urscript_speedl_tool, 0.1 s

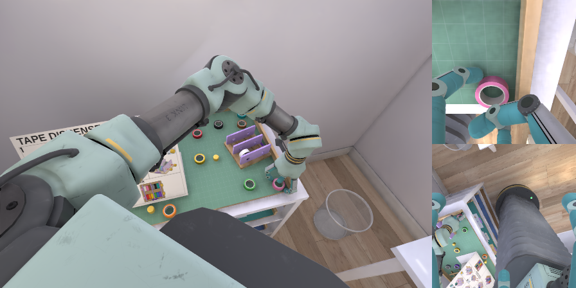R 439 144 30, 0 100 0, -58 0 -82, 142, tips 0 -82 147, 71 41 147, -71 41 147. L 234 658 351, 0 100 0, 71 0 70, 53, tips 0 -29 103, 33 -18 147, -32 -18 147. Base. Head 29 52. Camera 687, 0 79 62, 100 0 0

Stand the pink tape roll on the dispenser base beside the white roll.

speedl(in_tool([0.000, 0.000, 0.000, 0.00, 0.00, 0.00]), a=5) # right
rq_move(0) # right
set_thumb([0.000, 0.000, 0.000]) # right
set_index([0.000, 0.000, 0.000]) # right
set_middle([0.000, 0.000, 0.000]) # right
speedl(in_tool([0.000, 0.000, 0.000, 0.00, 0.00, 0.00]), a=5) # left
rq_move(200) # left
set_thumb([0.000, 0.000, 0.000]) # left
set_index([0.000, 0.000, 0.000]) # left
set_middle([0.000, 0.000, 0.000]) # left
set_base([0.000, 0.000, 0.00])
set_head([0.00, 0.00])
